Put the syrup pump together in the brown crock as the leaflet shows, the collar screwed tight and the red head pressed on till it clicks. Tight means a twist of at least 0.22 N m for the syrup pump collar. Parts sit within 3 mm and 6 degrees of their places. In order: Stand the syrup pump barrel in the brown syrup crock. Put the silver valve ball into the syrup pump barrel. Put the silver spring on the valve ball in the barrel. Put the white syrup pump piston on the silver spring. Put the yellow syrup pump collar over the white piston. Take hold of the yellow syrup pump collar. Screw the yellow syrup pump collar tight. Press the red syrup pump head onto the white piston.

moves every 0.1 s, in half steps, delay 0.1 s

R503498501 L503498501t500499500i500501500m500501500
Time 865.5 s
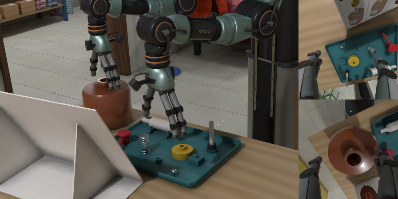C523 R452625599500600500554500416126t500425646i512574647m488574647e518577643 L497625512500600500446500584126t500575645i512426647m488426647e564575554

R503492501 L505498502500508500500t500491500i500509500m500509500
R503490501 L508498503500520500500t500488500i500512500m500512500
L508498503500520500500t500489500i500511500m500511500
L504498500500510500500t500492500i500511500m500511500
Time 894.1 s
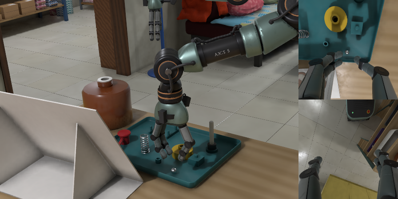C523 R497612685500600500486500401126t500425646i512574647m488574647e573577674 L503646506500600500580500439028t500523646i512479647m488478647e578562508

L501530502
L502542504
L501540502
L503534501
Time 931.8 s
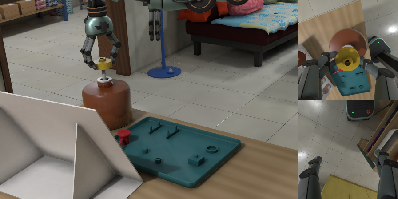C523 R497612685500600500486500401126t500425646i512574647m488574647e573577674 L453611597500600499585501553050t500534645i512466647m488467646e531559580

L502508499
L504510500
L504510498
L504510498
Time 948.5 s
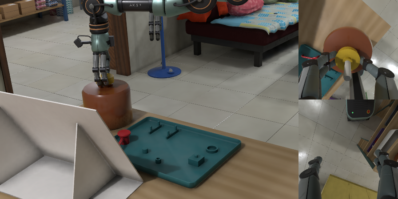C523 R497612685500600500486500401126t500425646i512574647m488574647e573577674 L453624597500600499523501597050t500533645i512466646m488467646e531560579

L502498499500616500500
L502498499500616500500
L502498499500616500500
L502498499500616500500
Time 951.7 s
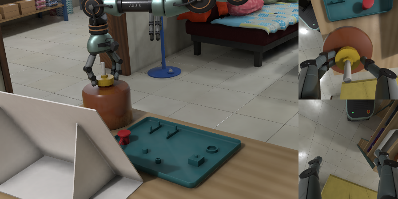C523 R497612685500600500486500401126t500425646i512574647m488574647e573577674 L453624596500600499431499428059t500539646i512462647m488462647e531559579

L504498498501390502500
L504498498500390500500
L504498498500390500500
L504496500501386502500
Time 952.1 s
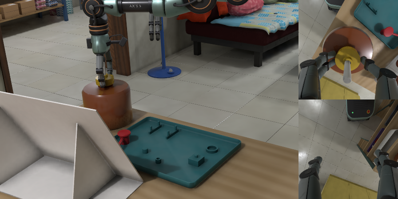C523 R497612685500600500486500401126t500425646i512574647m488574647e573577674 L453624596500600499504499400059t500539646i512462647m488462647e531559579

L504498500501390502500
L504498500500390500500
L504498500500388500500
L504496500501388502500
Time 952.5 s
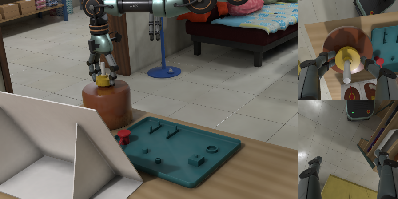C523 R497612685500600500486500401126t500425646i512574647m488574647e573577674 L453624596500600499581500441059t500539646i512462647m488462647e531560579

L504498500501388502500
L503498501501388502500
L503498501500390500500
L503498501500390500500
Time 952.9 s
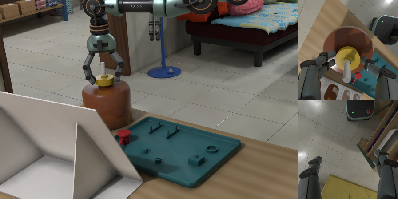C523 R497612685500600500486500401126t500425646i512574647m488574647e573577674 L453624596500600499599500517059t500539646i512462647m488462647e531560579

L503498501501388502500
L503498501501386502500
L503496501501386502500
L503496501500388500500t500496500i500504500m500504500
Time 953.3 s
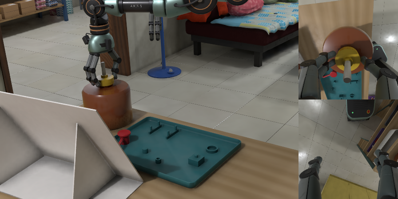C523 R497612685500600500486500401126t500425646i512574647m488574647e573577674 L453624596500600499557501582059t500539646i512462647m488462647e531560579

L502498499500388500500t500495500i500505500m500505500
L500498500501394502500t500495500i500505500m500505500
L502498499501430502500t500499500i500499500m500501500
Lt500494499i500503500m500504500
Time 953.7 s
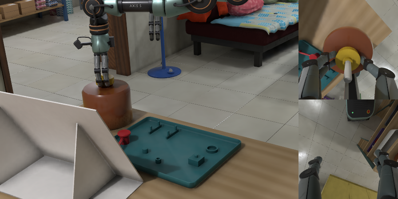C523 R497612685500600500486500401126t500425646i512574647m488574647e573577674 L453624596500600499495501600053t500535646i512466647m488465647e531559579

Lt500488497i500508498m500509498
Lt500484496i500512498m500512498
L502498499500508500500
L502496499500546500500t500484496i500513498m500513498
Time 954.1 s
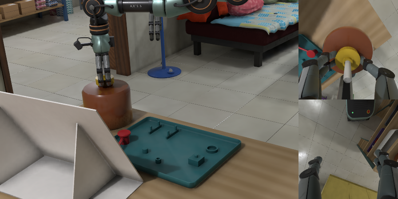C523 R497612686500600500486500401126t500425646i512574647m488574647e573577674 L453624596500600500491500600050t500533645i512466646m488467646e531560579

L504496498500588500500
L504498498500608500500
L502498499500616500500i500512498
L502498499500614500500
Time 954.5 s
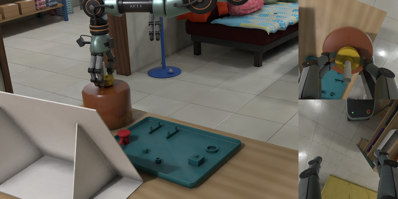C523 R497612685500600500486500401126t500425646i512574647m488574647e573577674 L453624596500600500550501587050t500533645i512467646m488467647e531560579

L502498499500614500500
L502498499500616500500
L502498499500616500500
L502498499499614498500
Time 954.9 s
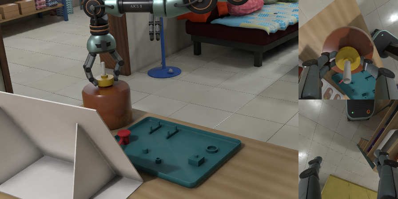C523 R497612685500600500486500401126t500425646i512574647m488574647e573577674 L453625596499600500598501522050t500534645i512467646m488467647e531560579

L502498499499616498500
L502498499500616500500
L502498499500614500500
L503498501500614500500
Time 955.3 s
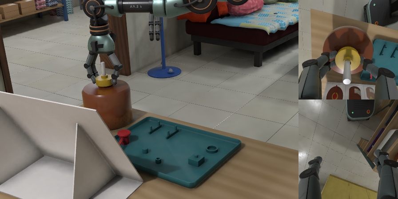C523 R497612685500600500486500401126t500425646i512574647m488574647e573577674 L453625596499600500583500444050t500534645i512467646m488467647e531560579

L503498501499616498500
L503498501499614498500
L503498501500616500500
L503498501500614500500
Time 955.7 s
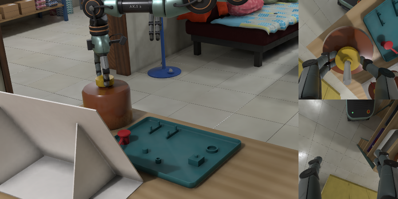C523 R497612685500600500486500401126t500425646i512574647m488574647e573577674 L453625596500600500515500401050t500534645i512467646m488467647e531559579

L503498501498610501500
L503498501498580501500
L503498501500550500500
L503498501500534500500
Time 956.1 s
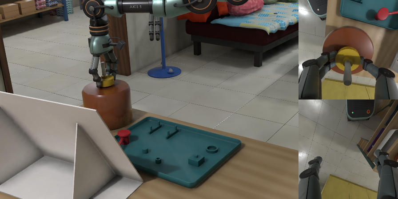C523 R497612685500600500486500401126t500425646i512574647m488574647e573577674 L453625596499600500450500413050t500534645i512467646m488467647e531560579

L503498501498530501500
L503498501498528501500
L503498501500528500500
L503498501500528500500
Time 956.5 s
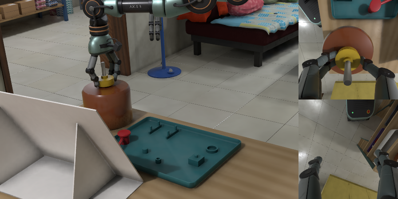C523 R497612685500600500486500401126t500425646i512574647m488574647e573577674 L453625596500600500433500426050t500534645i512467646m488467647e531559579

L503498501498528501500
L503498501498530501500
L503498501500530500500
L503498501500528500500
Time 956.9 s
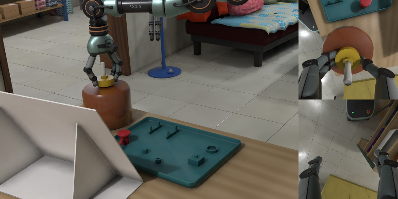C523 R497612685500600500486500401126t500425646i512574647m488574647e573577674 L453625596500600500417500444050t500534645i512467646m488467647e531559579

L503498501500528500500
L503498501498530501500
L503498501498528501500
L503498501500492500500
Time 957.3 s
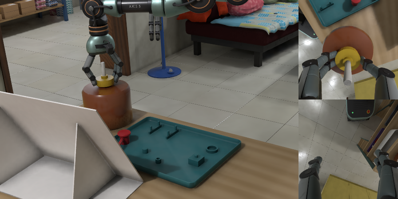C523 R497612685500600500486500401126t500425646i512574647m488574647e573577674 L453625596500600499408500461050t500534645i512467646m488467647e531559579

hold
hold
hold
hold
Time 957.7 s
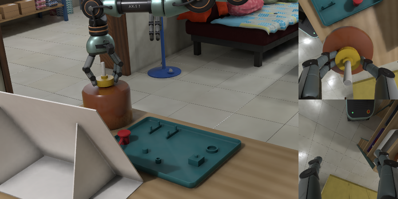C523 R497612685500600500486500401126t500425646i512574647m488574647e573577674 L453625596500600500411500454050t500534645i512467646m488467647e530559579

Lt500490498i500507499m500508499
Lt500498500i500501500m500501500
Lt500501500i500499500m500499500
L503494501t500502500i500497500m500497500
L502478499t500503500i500496500m500496500
L504458498t500503500
L504442498
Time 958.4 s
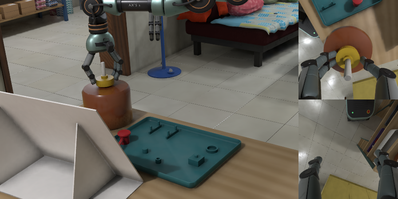C523 R497612686500600500486500401126t500425646i512574647m488574647e573577674 L453622596500600500411500454057t500537645i512463647m488464647e531559579

L504432498t500495500i500504500m500505500
L505418496t500495500i500505500m500505500
L506410490502502499500t500495500i500505500m500505500
L515424471504506498500t500499500i500501500m500501500
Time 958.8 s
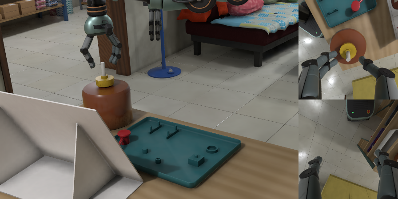C523 R497612686500600500486500401126t500425646i512574647m488574647e573577674 L453605595500600500411500454050t500534646i512467647m488467647e531559579

L519452448504510498500t500495499i500504499m500504499
L520504432504510498500t500498500i500503500m500502500
L516554428501506497500t500495499i500504499m500504499
L518578427501504497500t500501500i500501500m500501500
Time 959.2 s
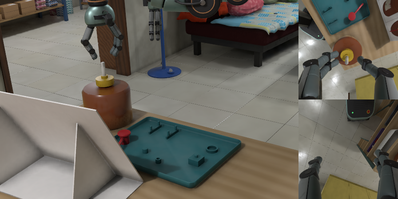C523 R497612686500600500486500401126t500425646i512574647m488574647e573577674 L456602585501600502409502459045t500531645i512469646m488469646e532562573

L520582426500504496500
L525578428500506496500i500499501
L530578425498506496500
L532576429499506498500m500499500
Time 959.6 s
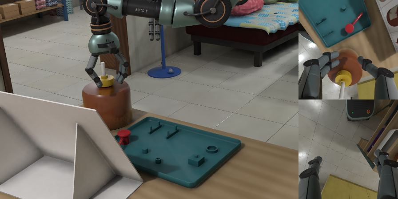C523 R497612685500600500486500401126t500425646i512574647m488574647e573577674 L460619570504600502407505463045t500532645i512469646m488470646e537567562

L531578431499506498500
L528574444500504500500
L525572455501504502500
L516554472
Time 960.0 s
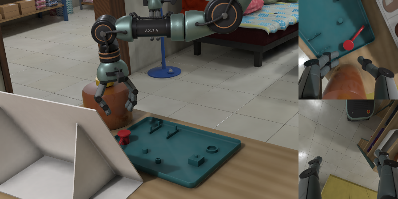C523 R497612685500600500486500401126t500425646i512574647m488574647e573577674 L466636556505600502406505466045t500532645i512469647m488469646e542570553

L509536487
L503518496
hold
hold
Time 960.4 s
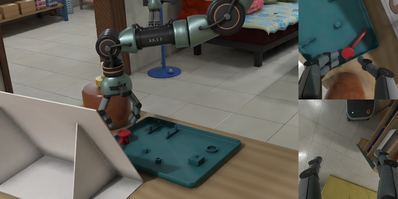C523 R497612685500600500486500401126t500425646i512574647m488574647e573577674 L467643554505600502406505467046t500532645i512469647m488469646e543570551

hold
hold
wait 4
L501516502
L500534500
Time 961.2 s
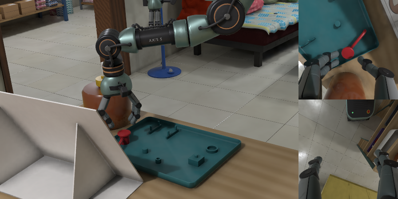C523 R497612685500600500486500401126t500425646i512574647m488574647e573577674 L467644554504600502406505467046t500532645i512469647m488469646e543570551

L502546499
L503544501t500497501i500505500m500504501
L503538501t500496501
L503524501t500495500i500505500m500505500
